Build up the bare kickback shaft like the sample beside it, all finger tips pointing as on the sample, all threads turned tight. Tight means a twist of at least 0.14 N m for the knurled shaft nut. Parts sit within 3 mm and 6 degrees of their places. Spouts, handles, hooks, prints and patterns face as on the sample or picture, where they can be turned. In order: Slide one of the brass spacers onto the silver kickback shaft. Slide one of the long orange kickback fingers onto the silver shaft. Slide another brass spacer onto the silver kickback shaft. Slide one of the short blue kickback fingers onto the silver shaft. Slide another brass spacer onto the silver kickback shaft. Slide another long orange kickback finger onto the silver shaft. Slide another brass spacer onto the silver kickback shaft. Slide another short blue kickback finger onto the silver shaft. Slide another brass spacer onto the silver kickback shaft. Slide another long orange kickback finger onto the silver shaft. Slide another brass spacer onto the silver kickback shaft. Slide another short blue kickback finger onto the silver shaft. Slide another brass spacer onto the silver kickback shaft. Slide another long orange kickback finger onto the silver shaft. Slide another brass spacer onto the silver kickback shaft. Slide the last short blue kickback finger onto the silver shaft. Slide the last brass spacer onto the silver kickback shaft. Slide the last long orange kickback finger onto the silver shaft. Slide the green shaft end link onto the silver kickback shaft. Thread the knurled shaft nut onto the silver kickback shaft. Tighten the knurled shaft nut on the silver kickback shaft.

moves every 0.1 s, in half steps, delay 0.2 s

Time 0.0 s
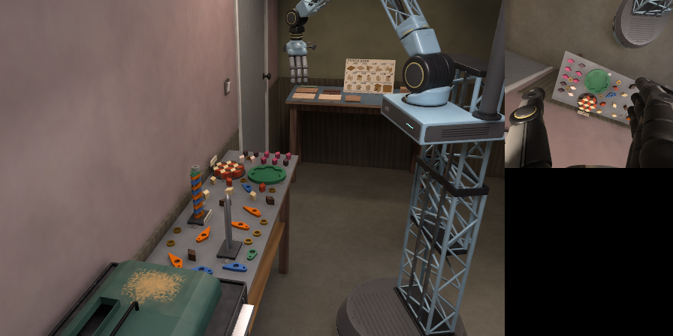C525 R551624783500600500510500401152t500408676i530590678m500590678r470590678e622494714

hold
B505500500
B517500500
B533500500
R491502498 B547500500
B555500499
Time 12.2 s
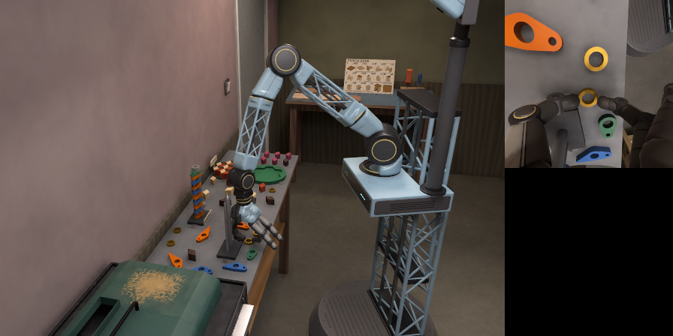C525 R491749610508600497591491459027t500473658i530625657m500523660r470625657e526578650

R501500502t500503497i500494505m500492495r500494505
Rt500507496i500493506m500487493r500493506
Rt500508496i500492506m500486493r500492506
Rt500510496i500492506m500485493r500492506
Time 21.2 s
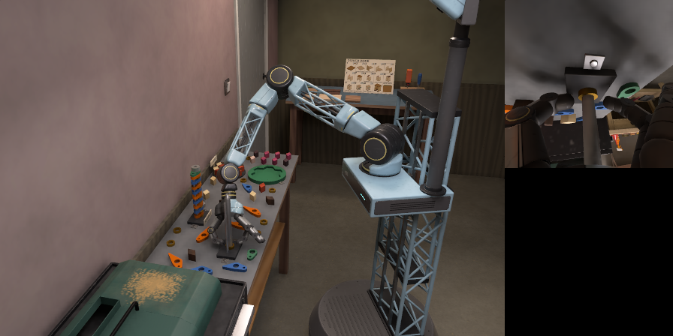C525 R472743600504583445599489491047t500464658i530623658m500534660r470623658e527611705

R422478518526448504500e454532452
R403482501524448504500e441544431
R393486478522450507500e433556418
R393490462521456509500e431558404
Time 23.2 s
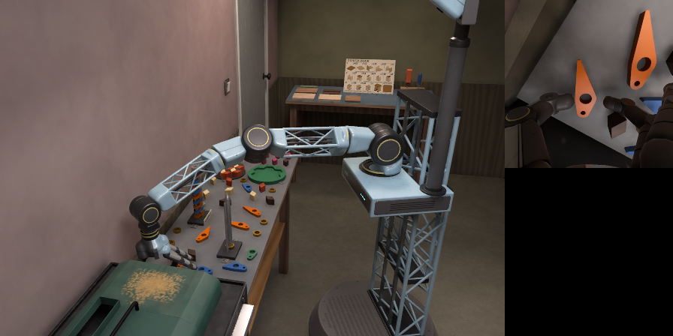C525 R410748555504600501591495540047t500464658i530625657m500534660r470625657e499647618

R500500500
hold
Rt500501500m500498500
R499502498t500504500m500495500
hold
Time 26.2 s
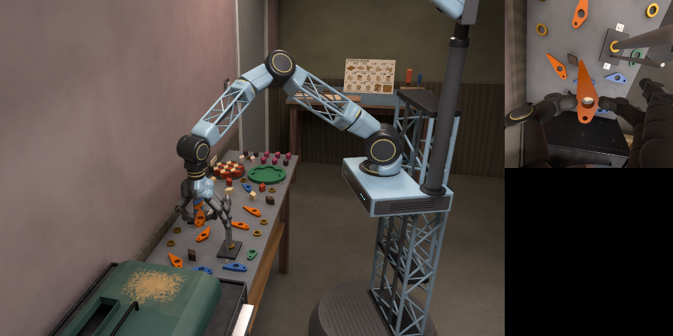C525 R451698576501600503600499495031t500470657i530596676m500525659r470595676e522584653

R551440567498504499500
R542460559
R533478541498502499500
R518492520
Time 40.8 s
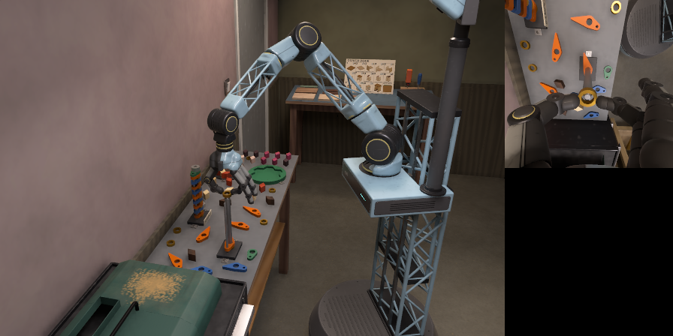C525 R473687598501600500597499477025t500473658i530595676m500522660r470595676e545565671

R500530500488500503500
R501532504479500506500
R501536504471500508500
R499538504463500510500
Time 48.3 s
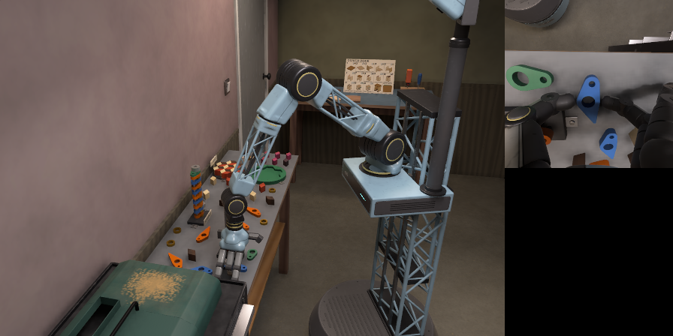C525 R479751570499600497473497404040t500466658i530624658m500530660r470624657e534581591

Rm500499500
Rt500501499i500501499m500496498
Rt500507497i500498502m500485493r500495504
Rt500513494i500495505m500476487r500493506
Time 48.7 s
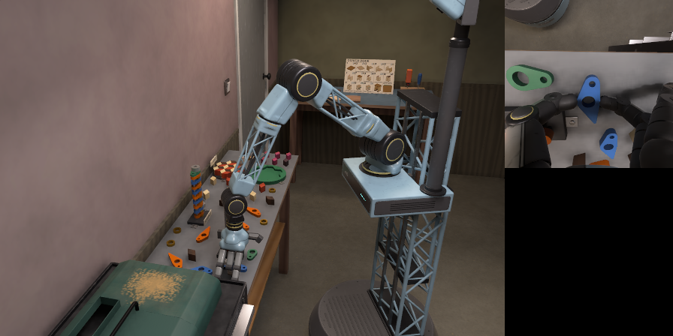C525 R479751570499600497473497404035t500469658i530624658m500528661r470624657e534581591

Rt500516493i500491507m500473486r500492506
R500490500500502500500t500517493i500492507r500492506
R502474501500504500500i500492506r500492506
R511450503501514502500i500492505r500492505
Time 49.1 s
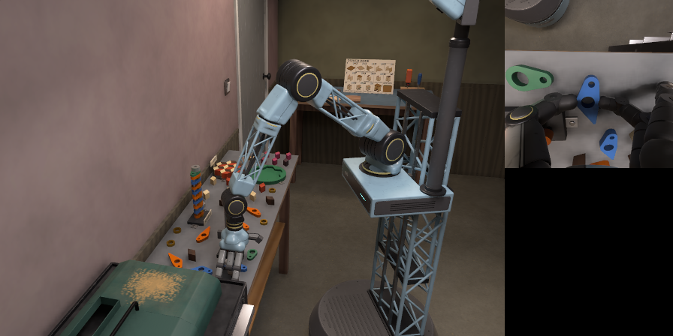C525 R479751570499600497473497404032t500470657i530616664m500525659r470617663e534581591

R519430508501526504500t500517492i500495503m500474486r500492505
R522416513501538504500r500492505
R522408519502546501500i500504498r500492505
R519404524502550499500r500492504
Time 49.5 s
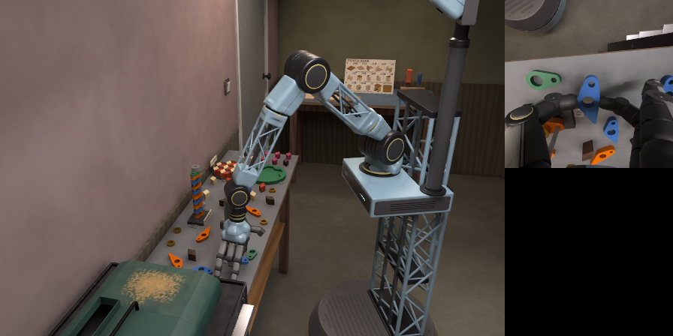C525 R482740571497600498460497408031t500470657i530604673m500525659r470607669e541575591

R517402525502550499500r500491504e577444494
R515402527502550499500e576448497
R513402528502550499500i500499500e575452503
R512404530502552499500e570456508
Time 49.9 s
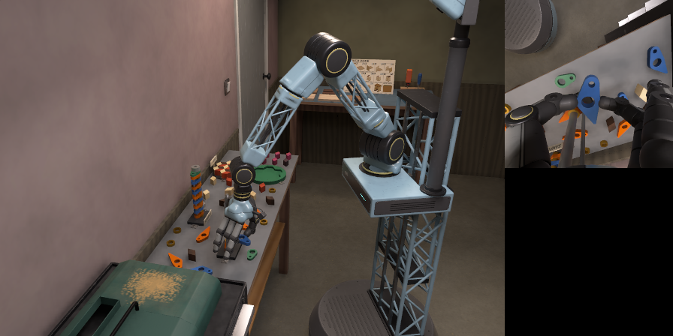C525 R485721576496600500431497428031t500470657i530607671m500525659r470597675e556562591

R512404532502552499500i500497501e567460511
R507406533499552498500i500495503e558464516
R497408536499552498500i500494503e548472518
R482416540499550498500i500494503
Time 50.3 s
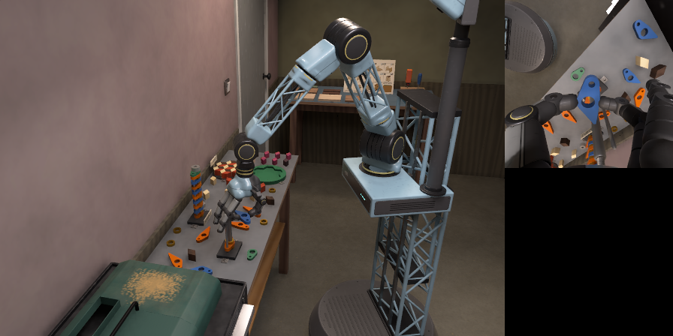C525 R488701582496600502410497458031t500470657i530605672m500525659r470595676e571552593

R469430541501544498500
R462450535499534498500i500496502
R464472528499524498500
R478486518499512498500
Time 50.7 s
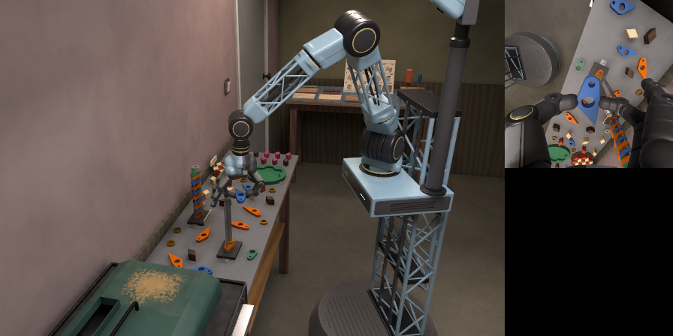C525 R484685590498600502401498490031t500470657i530599675m500525659r470595676e578547597

hold
hold
hold
R480498511500510500500
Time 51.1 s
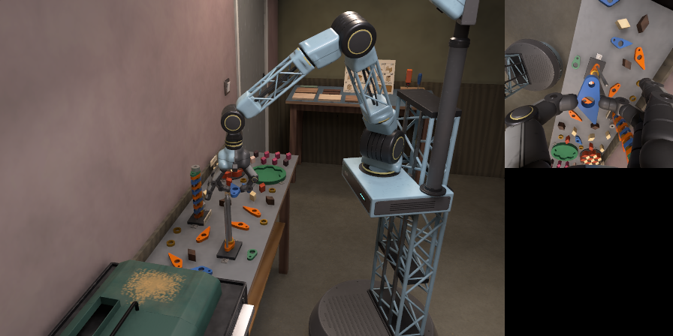C525 R480683593499600502400499498031t500470657i530596676m500525659r470595676e576548597

R463498524498518501500
R458506528498520501500
R469516523498516501500
R483520513498510501500
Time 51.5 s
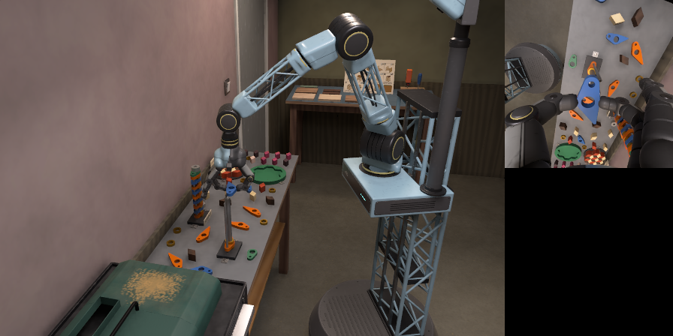C525 R475683596499600501400499506031t500470657i530596676m500525659r470595676e574549597

R493524506
R501524502
R502522499
R500520500
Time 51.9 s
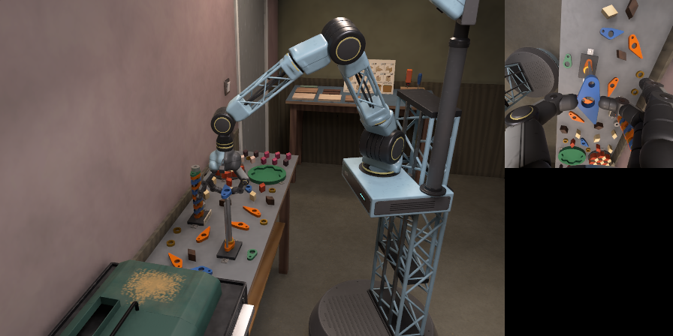C525 R472687598499600500401499512031t500470657i530596676m500525659r470595676e568552596

R498522501502500499500
R500522500506500500500
R502520499512500499500
R502520499520500497500
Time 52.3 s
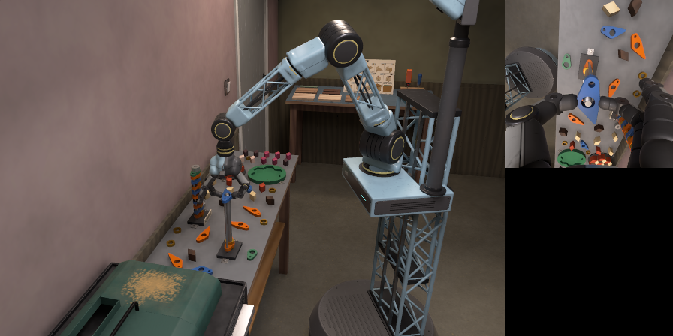C525 R472692598499600501401499512031t500470657i530596676m500525659r470595676e566554595

R499522498528500497500e495538427
R499524498534500497500e499550411
R501526498538500496500
R501528498542500495500
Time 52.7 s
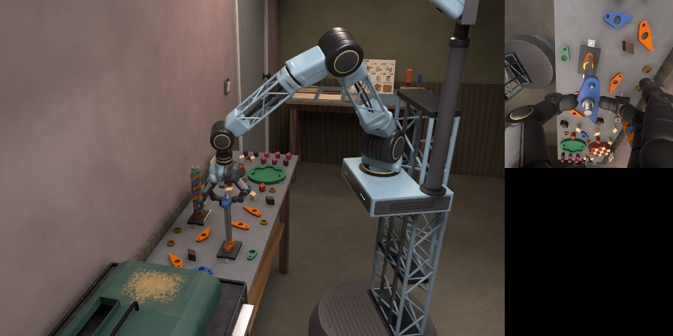C525 R472696599501599516401499512031t500470657i530596676m500525659r470595676e565559585

R499528498542500495500
R499528498542500495500
R499530498542500493500
R501532498544500493500
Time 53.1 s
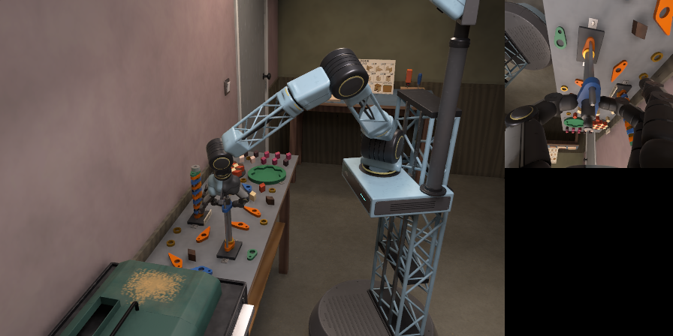C525 R472701600504591542401499512031t500471657i530596676m500525659r470595676e565571567

R501530498542500495500
R499530496536500497500
R499530498530500496500
R499542498520498497500
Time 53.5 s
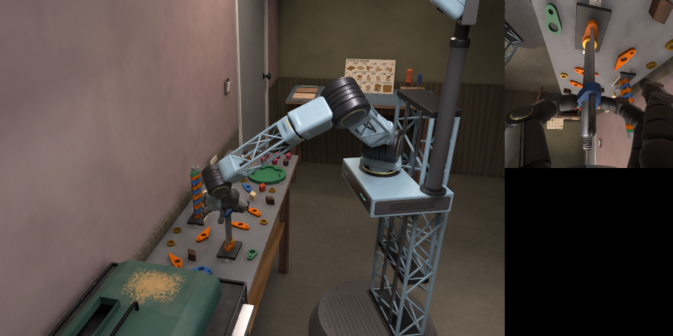C525 R472707600507574567401499512031t500470657i530596676m500525659r470595676e563593548

R499560498512498497500
R499584498506500498500
R499598498e475574476
R499598498
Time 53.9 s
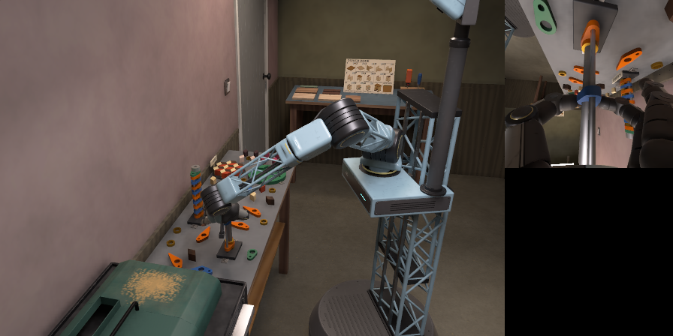C525 R472715600508567574401499512031t500470657i530596676m500525659r470595676e562602543

R499584498
R499564498
R499542498i500499500m500474488
R499522498
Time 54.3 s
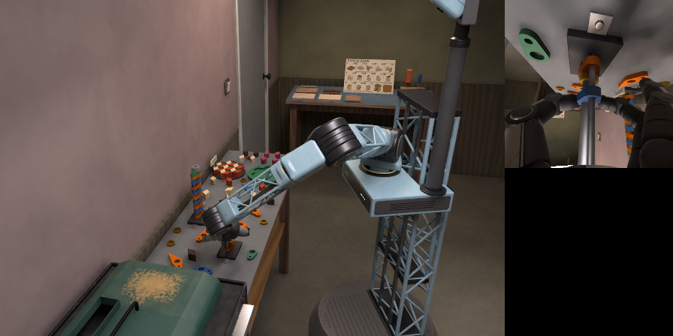C525 R472735600508567574401499512031t500470657i530596676m500525659r470595676e556617539

hold
hold
R499504498t500513494m500480491
Rt500504498m500492497
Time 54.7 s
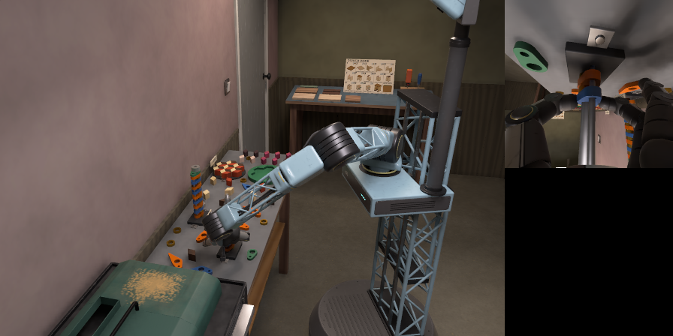C525 R472737600508567574401499512031t500470657i530595676m500525660r470595676e555618539

Rt500499500m500499500
Rm500499500
Rm500500499
Rt500499500m500500499
Rt500497500i500502499m500503500r500502499
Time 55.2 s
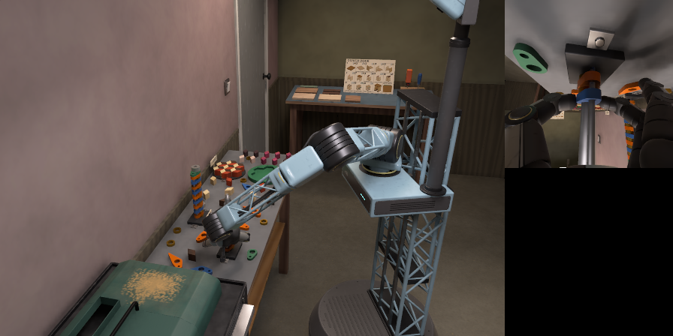C525 R472738600508567574401499512035t500468658i530595676m500527660r470595676e555619539

Rt500497500m500503500
Rt500497500m500503500
Rt500499500i500511494r500511494
Rt500501500i500519489r500519489
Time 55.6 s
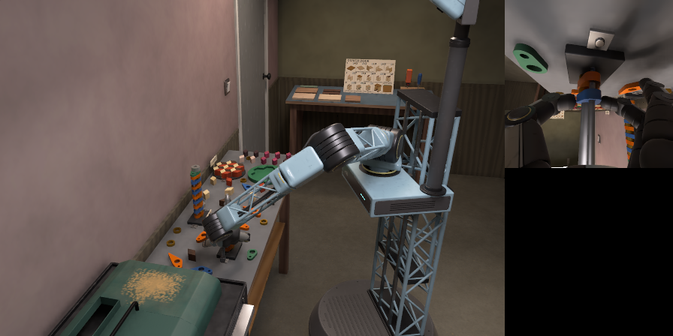C525 R472738600508567574401499512039t500466657i530596676m500529660r470596675e555619539

Ri500520488r500517490
R499496498i500516489r500512492
R495482489496496501500i500510492r500509494
R491468473492490502500i500505495r500508494
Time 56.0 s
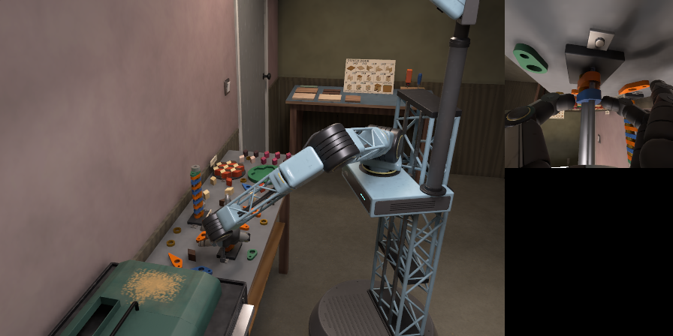C525 R472738600508566574401499512041t500466657i530614666m500531660r470612666e555619539

R493466448488482503500i500504496r500506495
R498474428488476501500i500505496r500504497
R511482433488468501500i500505496
R529490453486462502500
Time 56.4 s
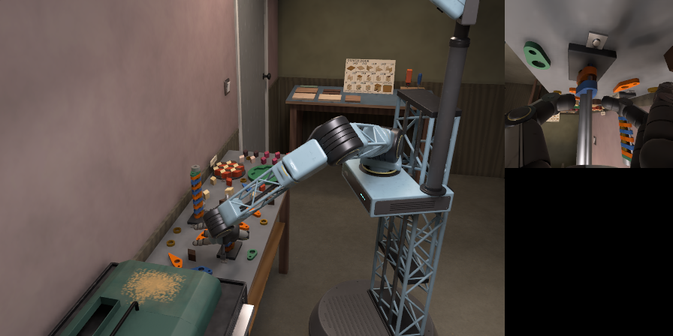C525 R471733594503570571400498505041t500466657i530620661m500531660r470622659e559612539

R556500485481456499500
R575506511479450497500
R587510533478446495500
R594510544478444493500
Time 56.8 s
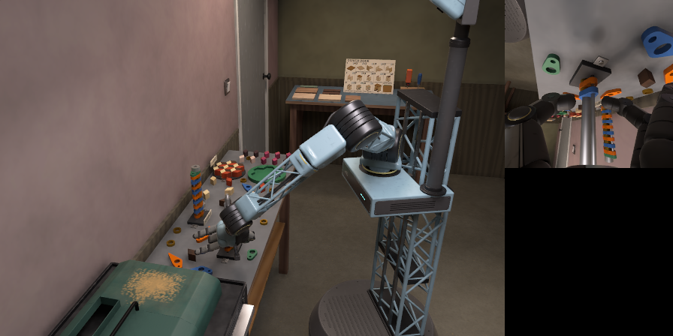C525 R476731584485577562402498479041t500467657i530624658m500531660r470625657e571599539

R591510555477446490500
R581512566478450487500
R562510564482464488500
R542510557485478489500
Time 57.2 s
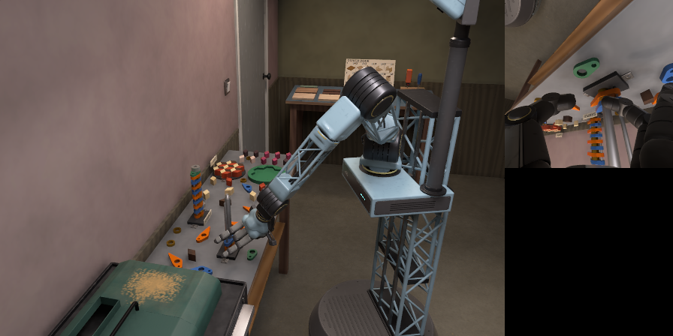C525 R494734592469586540418496443041t500467657i530623658m500531660r470625657e579578550

R530508552487486489500
R522508554489488488500
R518506551491492488500
R512506546491496490500
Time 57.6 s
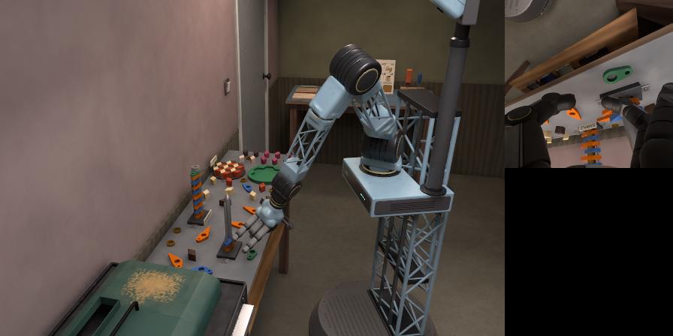C525 R505736603469592523431494428041t500467657i530623658m500531660r470625657e571567567

R507506544491498490500
R507506544493496489500
R507506544494498491500
R505508542494500491500
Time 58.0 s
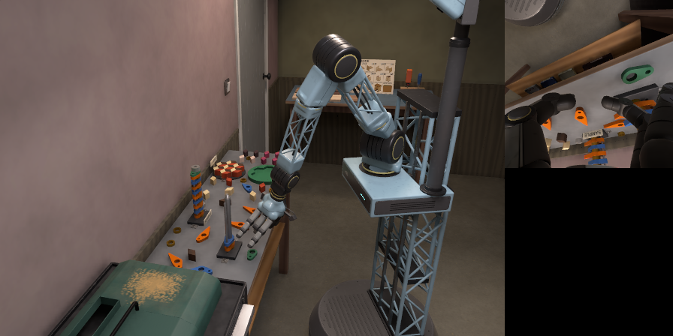C525 R508737612474595516434494425041t500467657i530623658m500531660r470625657e560562584

R502508541492500492500
R498508540492500492500
R498508540494502491500
R498508540494502491500
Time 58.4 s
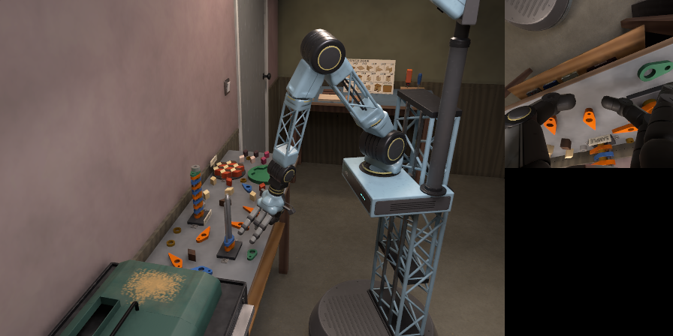C525 R509739621480597511435495424041t500467657i530623658m500531660r470625657e552560600

R498508540494502491500
R496508540494502491500
R496508538494502491500
R496508540492502492500e482508589
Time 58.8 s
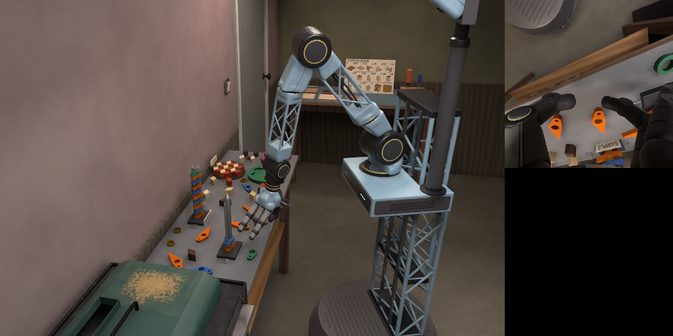C525 R508741630486599506434496425041t500467657i530623658m500531660r470625657e545560623

R496508540492502492500e487508586
R495512543492502492500e486512588
R492520550492504492500e479520594
R496528547491504490500e476528589
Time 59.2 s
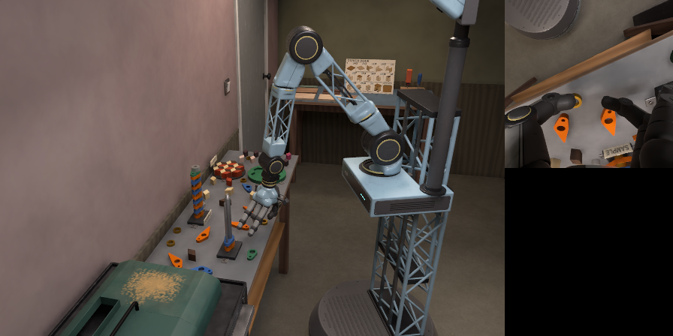C525 R508742636491600503433496426041t500467657i530623658m500531660r470625657e542561635

R496528532e477528564
R500526516497500497500
hold
hold
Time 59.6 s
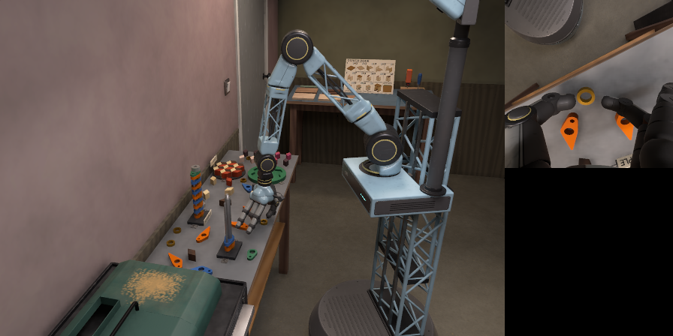C525 R507747645497600498431496428041t500467657i530623658m500531660r470625657e538566651

R498500501
hold
Rt500502500m500498500
Rt500506500m500495500
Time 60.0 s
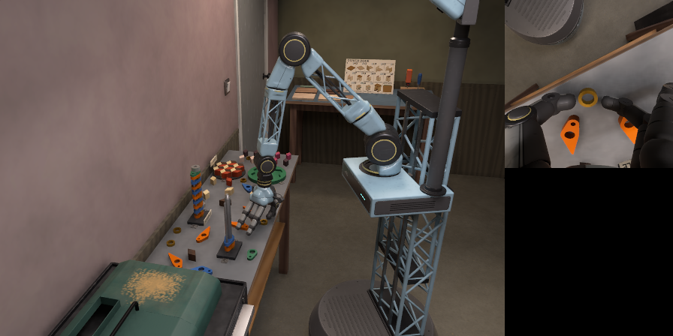C525 R507749645497600497431496428041t500467657i530623658m500531660r470625657e536567653

hold
Rm500495500
Rt500503500m500495500
Rm500495500
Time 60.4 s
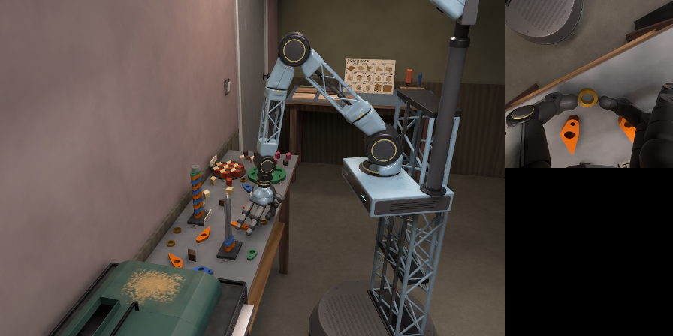C525 R506749645497600497431496428032t500471657i530623658m500527660r470625657e536567653

Rt500503500m500495500
Rt500503500m500495500
R499498498t500504500m500495500
R497484497500496500500t500502499i500500499m500495498r500499501
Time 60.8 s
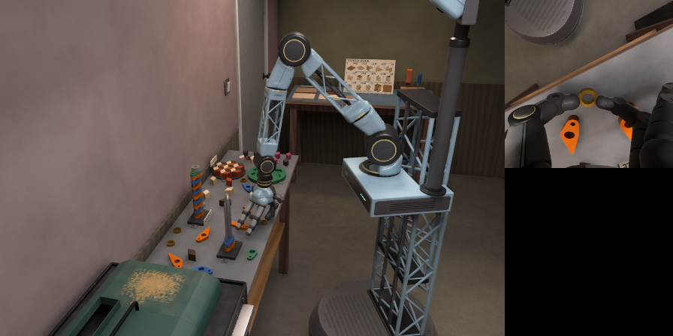C525 R506749645497600497431496428024t500473658i530623658m500521660r470625657e536567653

R494468493500490500500t500505496i500497503m500490494r500495504
R487448483502474499500t500508495i500493506m500486492r500492507
R479436468502458499500i500492506r500493506
R470426458501444498500t500511495i500492506m500485492r500492506
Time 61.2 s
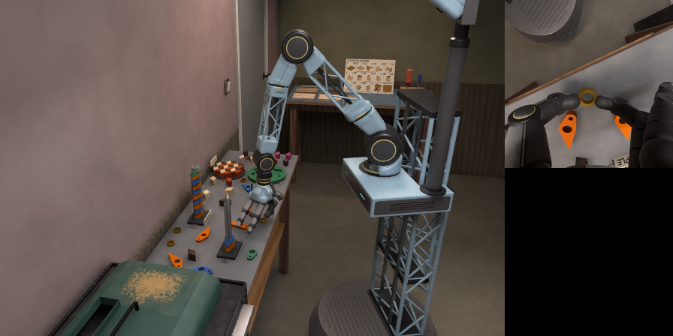C525 R506744644498600497435496424023t500473658i530620661m500520660r470621660e539565653

R467422455499436498500i500493505r500491506
R466420455500432500500i500493505r500493505
R467422453500432500500i500494504r500492505
R466422451500432500500r500492505
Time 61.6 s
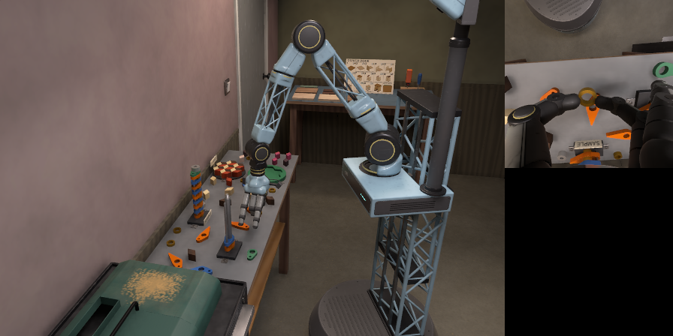C525 R500729636499600498471498404023t500473658i530611668m500520660r470611668e549558655

R466422451499434498500
R465422451499434498500i500499501r500495503
R464424449500432500500
R466424451500432500500
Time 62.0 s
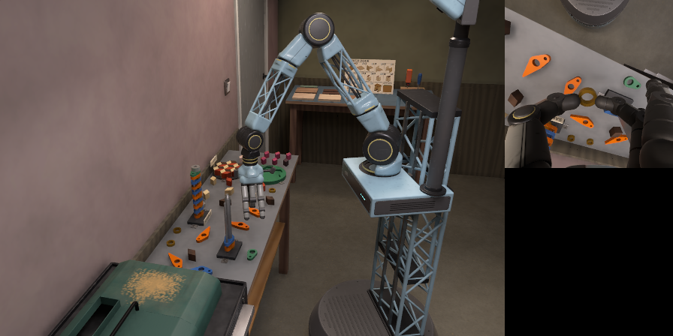C525 R493713626500600498519498402023t500473658i530606672m500520660r470603673e556553659

R466424451500434500500i500502499
R466422451500434500500
R464424448500432500500
R461434446500432500500
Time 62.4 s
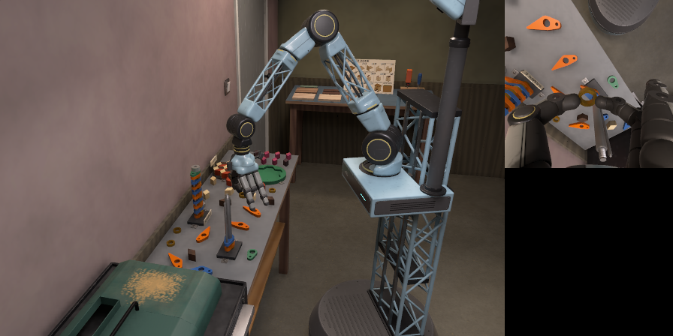C525 R486697616501600499563499422023t500473658i530606672m500520660r470601674e560552662

R458446443500436500500
R461468446500448500500
R465486451500460500500
R474500463500474500500
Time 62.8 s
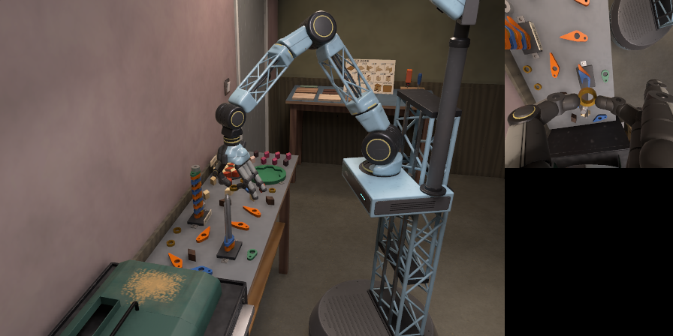C525 R478684605501600500592499460023t500473658i530606671m500520660r470601674e558553663

R481506476500484500500
R491504490
R498500499501498502500
hold
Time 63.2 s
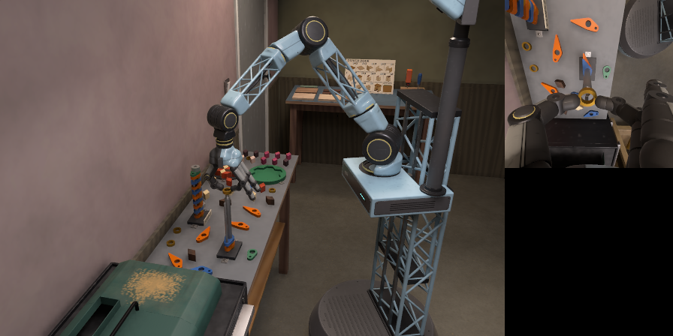C525 R473684598501600500597499476023t500473658i530606671m500520660r470601674e550558662

R502500499
R500502500
R500508500498500501500
R502516499496500501500
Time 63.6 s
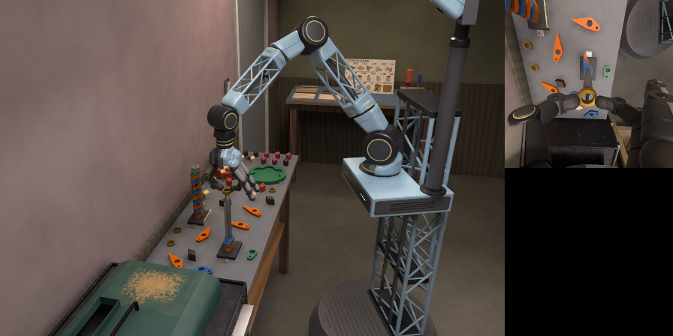C525 R473684598501600501597500477023t500473658i530606671m500520660r470601674e550558662

R502522499
R501524502
R500524500
R500524500498500501500
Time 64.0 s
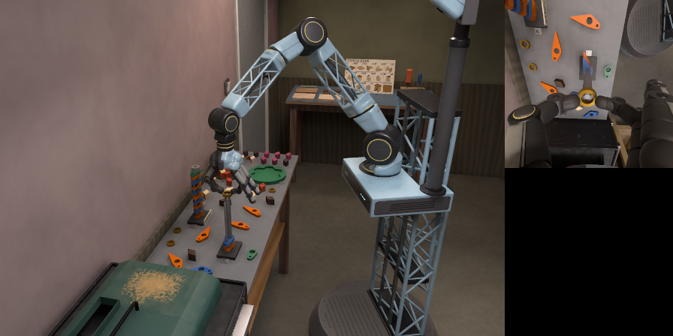C525 R473687598500600499597499477023t500473658i530606671m500520660r470601674e549559663

R500526500494500502500
R500528500490500503500
R501532502483500505500
R501534502473500507500
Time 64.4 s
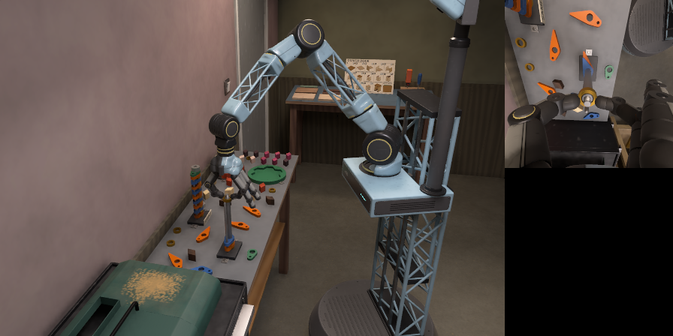C525 R473693598500600496597499477023t500473658i530606671m500520660r470601674e547561664

R501536502465500509500
R501536504461500510500
R501538502461500510500
R501536502461500510500
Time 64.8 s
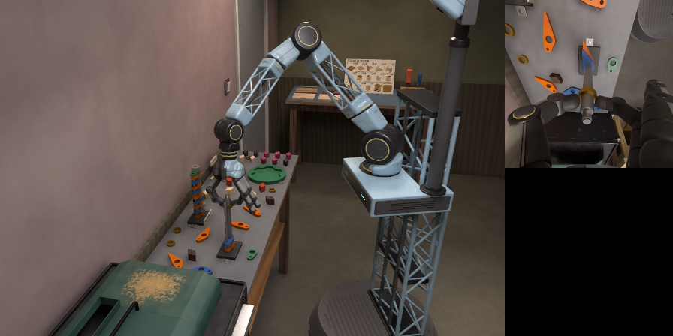C525 R473701598494596474597500477023t500473658i530606671m500520660r470601674e547567679

R501536502465500509500
R501534502469500506500
R501536502476500504500
R500542500485500504500
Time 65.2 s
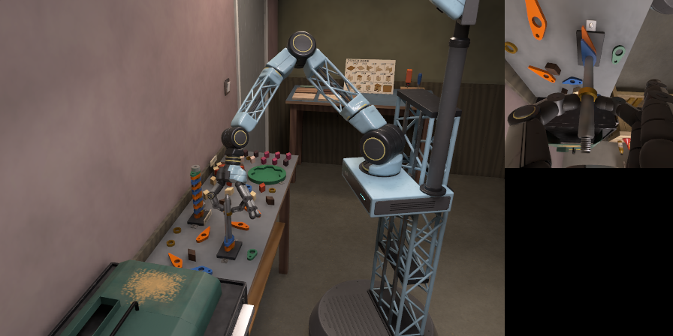C525 R473708597489587452597500477023t500473658i530606671m500520660r470601674e545580699

R501560498
R499578498
R500584500
R500576500500500500500
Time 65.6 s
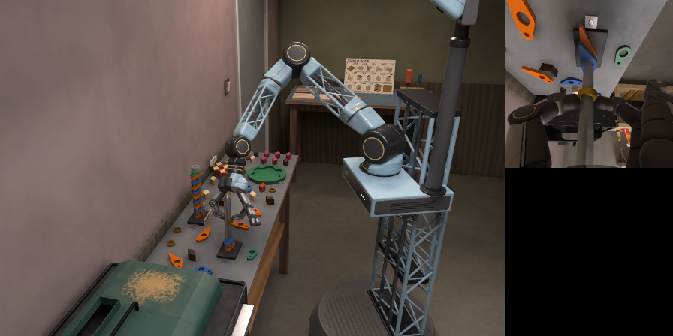C525 R473717597487583446597500477023t500473659i530606671m500520660r470601674e543589705

R500556500
R500538500500500500500
R500518500
R500506500m500485493
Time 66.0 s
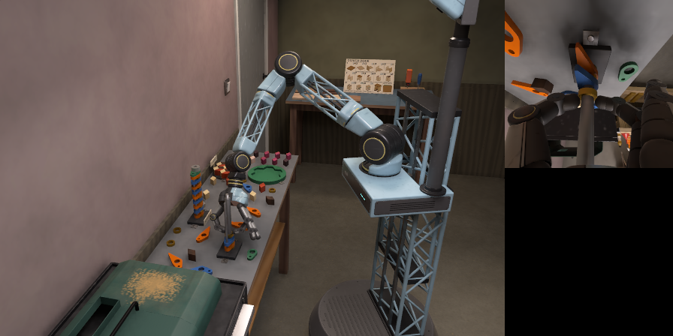C525 R473731597487583445597500477023t500474659i530606671m500520660r470601674e535597705

hold
hold
Rt500505498i500501499m500492497
Rt500499500i500501500m500499500
